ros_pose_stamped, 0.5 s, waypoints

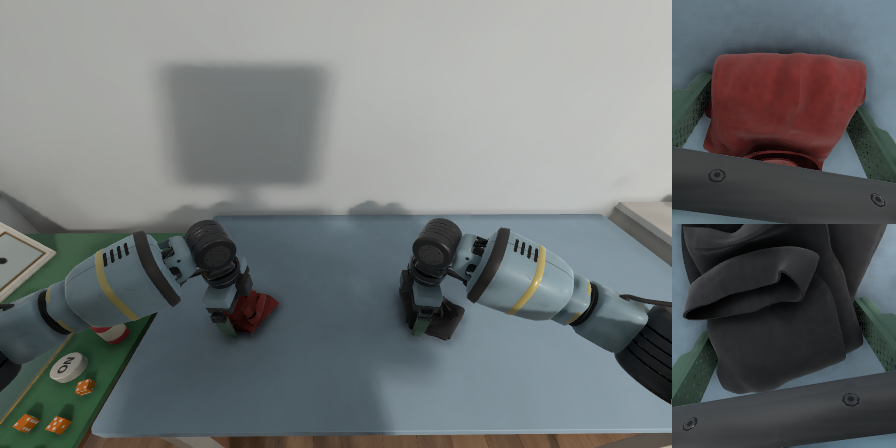R 517 -181 812, 0 0 -100, -99 10 0, 104. L 513 223 812, 0 0 -100, 100 -5 0, 104. Base. Head 0 40. Camera 191 0 1339, 77 0 -64, 0 -100 0
right_pose: {position: {x: 0.5172, y: -0.1807, z: 0.8120}, orientation: {x: -0.670, y: 0.742, z: 0.000, w: 0.000}}
right_gripper: {position: 0.1044}
left_pose: {position: {x: 0.5125, y: 0.2230, z: 0.8120}, orientation: {x: -0.725, y: -0.689, z: 0.000, w: 0.000}}
left_gripper: {position: 0.1042}
base: {forward: 0.0000, left: 0.0000, turn_left: 0.000}
head: {pan: 0.001, tilt: 0.698}

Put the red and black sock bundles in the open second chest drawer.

right_pose: {position: {x: 0.5172, y: -0.1803, z: 0.8098}, orientation: {x: -0.668, y: 0.744, z: -0.001, w: 0.003}}
right_gripper: {position: 0.0965}
left_pose: {position: {x: 0.5120, y: 0.2230, z: 0.8096}, orientation: {x: -0.729, y: -0.685, z: -0.001, w: 0.000}}
left_gripper: {position: 0.0972}
base: {forward: -0.0001, left: 0.0002, turn_left: 0.000}
